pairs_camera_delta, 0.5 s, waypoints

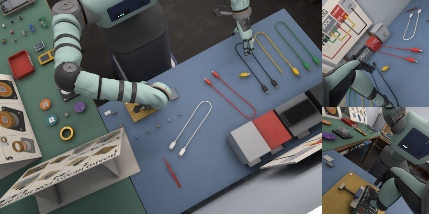R -74 -44 1033, -9 41 91, -39 -85 34, 7, tips 14 26 91, 15 54 92, 6 36 62. L 309 -249 981, 9 28 96, -46 -84 29, 81, tips 13 10 103, 18 -89 104, 3 -90 105. Base. Camera 1000, -10 -28 -95

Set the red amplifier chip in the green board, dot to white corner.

R: position x=+6 y=+3 z=-8 rotation rx=+1.2 ry=+2.6 rz=-0.9 grip=-1 thumb thumb_x=+0 thumb_y=+0 thumb_z=+0 index index_x=+0 index_y=+0 index_z=+0 middle middle_x=+0 middle_y=+0 middle_z=+0 | L: position x=+0 y=+0 z=+0 | base forward=+0 left=+0 turn_left=+0.0
